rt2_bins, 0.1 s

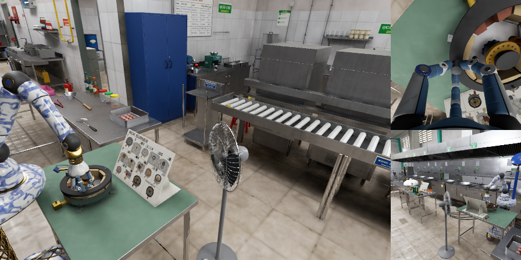R 235 -297 131, -1 -1 -100, 98 19 -1, 18, tips 0 -16 146, 15 9 146, -16 8 146. Base. Camera -287 -1165 880, 81 40 -44, 45 -89 3

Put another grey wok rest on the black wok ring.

0 127 128 127 128 128 128 249 128 128 128 128 128 128 128 128 128 128 128 128
